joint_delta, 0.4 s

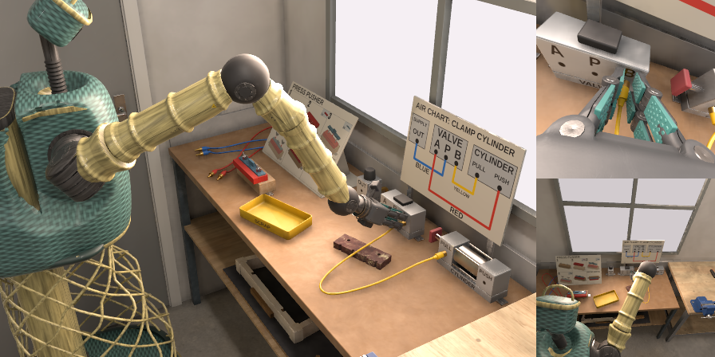R joints 125 19 2 97 150 -27 1, 949 -326 74, 82 16 -55, 20 -98 2, 15. Torso joints 628. Camera 201 -1720 1109, 21 84 -49, 96 -27 -5

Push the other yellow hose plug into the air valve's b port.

R502503501503496504501519
